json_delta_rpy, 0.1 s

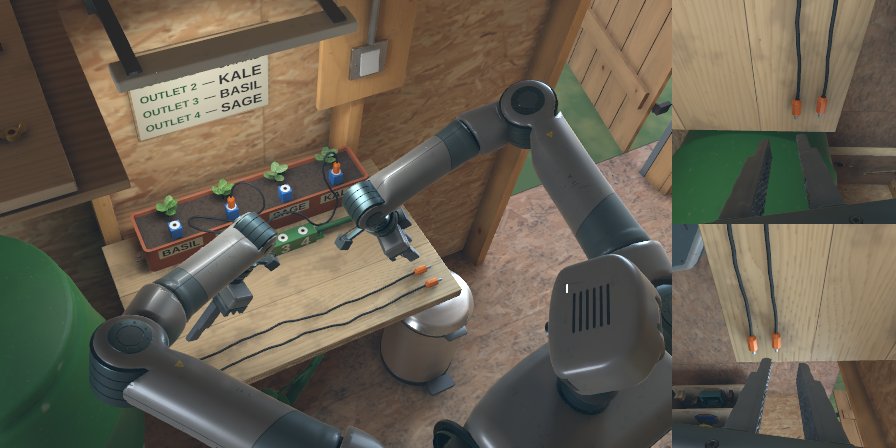R 544 -178 106, -5 -52 -85, 96 -26 10, 30. L 623 309 113, 9 52 -85, -100 1 -9, 30. Base. Camera -40 521 1314, 47 -39 -79, -57 -82 7

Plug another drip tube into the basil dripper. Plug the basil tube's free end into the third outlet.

{"right": {"position": {"x": -3.4, "y": -5.4, "z": -8.5}, "rotation": {"roll": -2.9, "pitch": 1.7, "yaw": 1.3}}, "left": {"position": {"x": -3.7, "y": 3.0, "z": -11.5}, "rotation": {"roll": 3.9, "pitch": 0.5, "yaw": -1.3}}}
